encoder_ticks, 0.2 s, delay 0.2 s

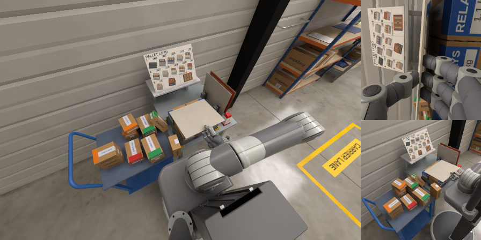R joints 95 73 5 133 63 94 -55, 345 -246 209, 99 0 -10, -10 0 -99, 0, tips 0 -13 175, 30 9 177, 0 8 178, -30 7 177. Torso joints 844. Base. Camera 5 127 1001, 51 -24 -82, -42 -91 0
3131,2874,2107,3565,2767,3119,1428,0,0,-13,175,30,9,177,0,8,178,-30,7,177,844,0,0,2048

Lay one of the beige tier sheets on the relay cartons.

3135,2927,2106,3529,2775,3122,1410,0,0,7,165,30,-1,173,0,-4,173,-30,-3,173,844,0,0,2048
